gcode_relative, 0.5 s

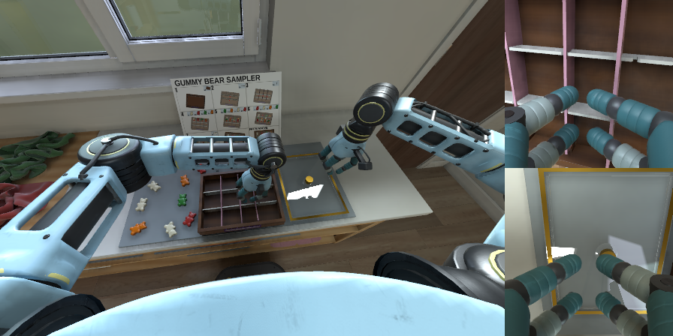R 395 -294 159, 0 1 -100, -2 100 1, 11, tips 19 -13 131, 19 14 131, -19 13 131, -19 -14 131. L 367 -27 75, -1 24 -97, 5 -97 -24, 6, tips 18 6 125, 19 -16 131, -19 -16 132, -19 6 126. Base. Camera 124 -11 593, 56 -6 -83, -11 -99 0

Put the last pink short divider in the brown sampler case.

T1 G91 G1 X0.0 Y0.0 Z0.0 A0.0 B0.0 C0.0 S11.0
T2 G91 G1 X65.0 Y113.1 Z0.2 A-6.0 B-1.5 C7.8 S22.3
T2 M100 (thumb) 0.0 11.4 4.5
T2 M100 (index) 0.0 -2.2 0.0
T2 M100 (middle) 0.0 -1.1 -0.9
T2 M100 (ring) 0.0 10.9 3.6
